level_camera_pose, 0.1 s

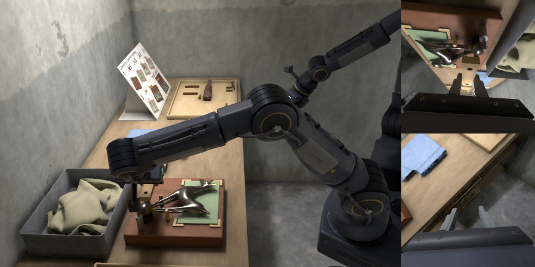R 270 575 1156, -46 85 26, 68 14 71, 50. L -165 560 749, 5 76 64, -100 0 8, 27. Base. Camera 731, -2 49 87, 100 5 0
R568644539454585526568514571050 L459640437505576564400500508027 B500500500

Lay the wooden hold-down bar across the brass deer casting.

L459639436505576564400500508000
